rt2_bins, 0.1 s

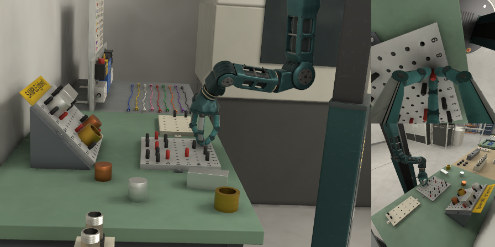R 315 137 35, 0 0 -100, -93 37 0, 8, tips 0 -13 152, 10 6 152, -11 6 152. Base. Camera -238 1686 499, 36 -90 -24, -92 -38 6

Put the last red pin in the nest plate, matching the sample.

0 128 128 129 128 128 128 238 128 127 128 129 129 128 127 129 128 128 128 128
